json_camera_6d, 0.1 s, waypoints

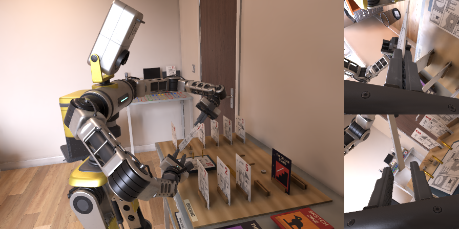R 35 171 1074, 25 -44 86, 77 63 9, 26. L 120 45 1183, -56 75 -35, 77 63 9, 2. Base. Camera 604, -5 -96 -27
{"right": {"position": [0.035, 0.171, 1.074], "rotation": [0.583, -0.644, -0.496, 0.772, 0.629, 0.090], "gripper": 0.026}, "left": {"position": [0.120, 0.045, 1.183], "rotation": [-0.291, 0.218, 0.931, 0.773, 0.627, 0.094], "gripper": 0.002}, "base": [0.000, 0.000, 0.000]}

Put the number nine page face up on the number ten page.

{"right": {"position": [0.039, 0.163, 1.089], "rotation": [0.581, -0.643, -0.499, 0.771, 0.631, 0.084], "gripper": 0.026}, "left": {"position": [0.121, 0.050, 1.184], "rotation": [-0.292, 0.219, 0.931, 0.775, 0.625, 0.096], "gripper": 0.000}, "base": [0.000, 0.000, 0.000]}
